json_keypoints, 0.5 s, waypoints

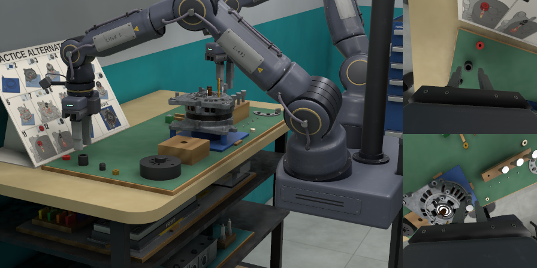R 407 -66 152, 0 0 -100, -38 -92 0, 22. L 590 348 67, 0 0 -100, 20 -98 0, 38. Base. Camera -387 1596 547, 44 -85 -28, -89 -46 1
{"right": {"points": [407.6, -66.4, 272.0, 415.5, -47.0, 152.0, 399.4, -85.9, 152.0]}, "left": {"points": [590.0, 347.9, 187.3, 596.1, 319.6, 67.3, 584.3, 376.6, 67.3]}, "base": [0.0, 0.0, 0.000]}

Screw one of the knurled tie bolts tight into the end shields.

{"right": {"points": [407.5, -66.1, 272.1, 393.4, -50.4, 152.1, 421.1, -82.1, 152.1]}, "left": {"points": [590.1, 347.7, 187.3, 596.1, 319.4, 67.3, 584.4, 376.5, 67.3]}, "base": [0.0, 0.1, 0.000]}
